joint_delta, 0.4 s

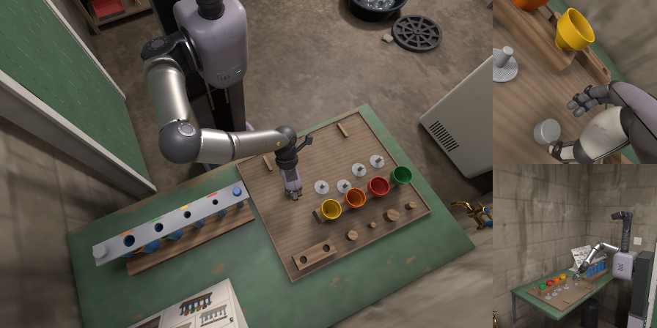R joints 104 17 56 110 -125 -70 118, 476 16 63, -1 0 -100, 97 -23 -1, 44, tips 12 11 104, 20 68 105, 5 68 106, -8 34 55. Torso joints 813. Base. Camera 616 -201 869, -33 15 -93, 49 87 -3

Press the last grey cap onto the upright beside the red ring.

R462478474478458510533501t500500500i500500500m500500500r500500500 B500500500
